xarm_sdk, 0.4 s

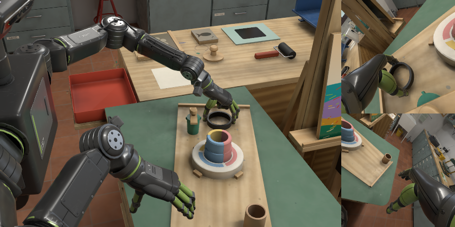R 381 -240 213, 0 0 -100, 100 0 0, 96, tips 15 -12 123, 21 106 124, 4 106 125, -13 107 122, -28 104 102. L 614 313 26, -1 1 -100, -99 11 1, 84, tips 15 3 124, 24 -96 125, 6 -97 125, -10 -40 66, -22 -39 59. Base. Camera 362 -829 884, 6 81 -58, 100 -7 0
right.set_servo_cartesian([380.6, -239.7, 212.5, -179.9, 0.0, 90.0])
right.set_gripper_position(850)
right.move_thumb(14.9, -12.0, 123.1)
right.move_index(21.1, 105.6, 124.2)
right.move_middle(3.9, 106.3, 125.3)
right.move_ring(-12.6, 106.7, 121.6)
right.move_little(-28.2, 104.4, 102.2)
left.set_servo_cartesian([614.5, 312.8, 26.2, 179.2, 0.4, -96.5])
left.set_gripper_position(745)
left.move_thumb(14.9, 2.9, 124.3)
left.move_index(23.7, -96.1, 125.3)
left.move_middle(6.1, -96.6, 125.2)
left.move_ring(-9.7, -40.0, 65.7)
left.move_little(-21.5, -39.3, 59.1)
base.move(0.0, 0.0, 0.0)

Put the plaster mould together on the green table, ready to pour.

right.set_servo_cartesian([380.6, -239.5, 212.6, -179.8, 0.0, 90.0])
left.set_servo_cartesian([614.4, 312.6, 32.4, 179.2, 0.4, -96.5])
left.set_gripper_position(595)
left.move_thumb(15.9, -17.0, 125.3)
left.move_index(22.8, -85.6, 126.3)
left.move_middle(6.1, -87.0, 125.2)
left.move_ring(-9.7, -40.0, 61.3)
left.move_little(-20.2, -39.8, 54.9)
base.move(-0.2, 0.1, 0.0)
